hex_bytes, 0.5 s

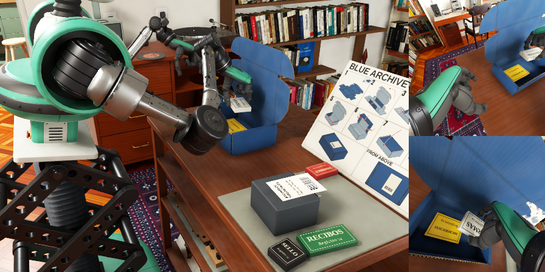R 101 440 1093, -1 100 -2, 97 1 23, 32, tips 16 16 124, 16 79 126, 6 45 63, -10 43 56, -22 42 50. L -63 407 1334, 13 88 -45, -96 -1 -28, 44, tips 15 -6 124, 15 -87 126, 6 -43 74, -10 -40 66, -21 -39 60. Base. Camera 1298, -1 46 89, 100 2 0

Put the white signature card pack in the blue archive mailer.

A767A4BA17E77FC60BD498008008008008008008008008008008008008008008008008008008008008008C9800800800800800800800800800800800800800800800800800800
